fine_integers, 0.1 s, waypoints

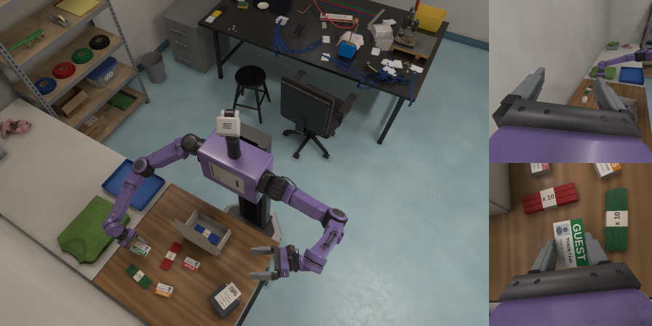R 587 -288 87, -5 56 -82, 100 8 0, 53. L 469 359 638, 52 -85 -9, -80 -46 -38, 94. Base. Camera 740 537 1800, -44 -31 -84, -53 85 -4
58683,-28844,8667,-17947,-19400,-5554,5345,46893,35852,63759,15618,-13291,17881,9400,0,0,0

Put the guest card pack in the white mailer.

58586,-28860,8721,-17948,-19403,-5631,4853,46731,35940,63810,15608,-13290,17895,9400,-6684,-21,70
